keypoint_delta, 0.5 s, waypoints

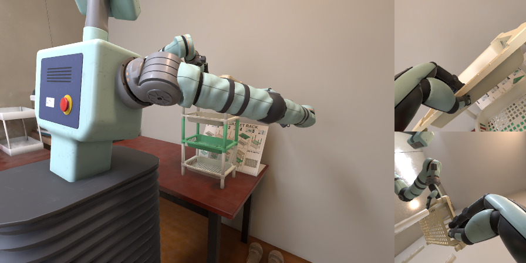R 251 54 834, -74 17 65, -28 -96 -7, 0, tips 13 31 105, 20 41 105, 5 43 105. L 34 -24 929, 19 91 38, -44 42 -79, 0, tips 12 -33 104, 20 -41 105, 5 -43 105. Base. Camera 1109, 0 24 97, 100 -2 0

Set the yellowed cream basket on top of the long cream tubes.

R500500500t501515495i498494498m500492497 L502507501499499503497499504t505477489i495518490m499512492 B500500500
